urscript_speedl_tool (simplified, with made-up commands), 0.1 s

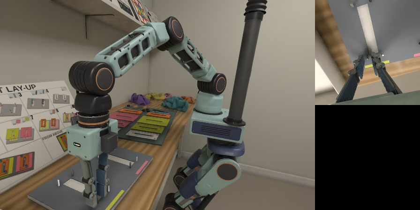R -131 313 324, 0 100 -1, 37 1 93, 22. Base. Camera 359, 2 24 97, 100 -6 0

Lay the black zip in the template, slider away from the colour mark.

speedl(in_tool([0.007, 0.027, -0.115, 0.00, 0.00, 0.35]), a=5)
rq_move(214)
set_base([0.000, 0.000, 0.00])
